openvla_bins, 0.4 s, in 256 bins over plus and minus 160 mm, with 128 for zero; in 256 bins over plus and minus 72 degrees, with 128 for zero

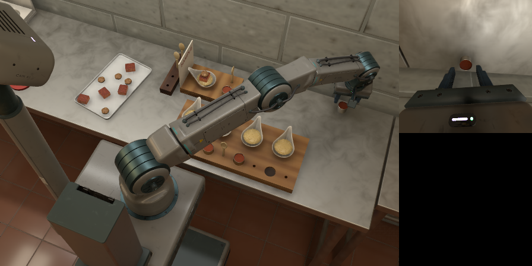R 500 -111 1508, 6 39 92, -98 -17 14, 51. Base. Camera 1279, -1 -53 -85

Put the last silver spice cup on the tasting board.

129 136 144 128 128 128 117 128 128 128
